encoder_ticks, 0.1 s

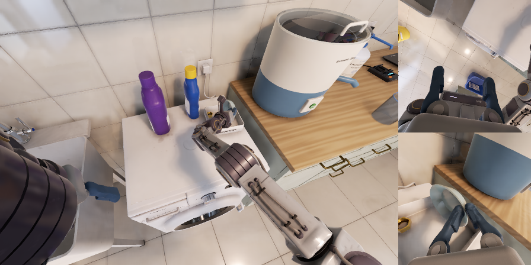R joints 98 -5 -16 52 56 -13 13, 552 -457 960, 29 -92 -28, -73 -40 55, 3. L joints 165 -11 32 71 61 -91 -28, 359 80 1218, 0 0 -100, 0 -100 0, 72. Torso joints 454. Base. Camera 220 -41 1488, 49 -33 -81, -57 -82 0
3161,1988,1864,2638,2686,1902,2191,3,3927,1925,2407,2856,2739,1008,1735,72,454,0,0,2048

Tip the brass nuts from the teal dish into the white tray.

3245,2012,1903,2713,2653,1915,2199,0,3927,1924,2407,2856,2738,1008,1735,72,454,0,0,2048
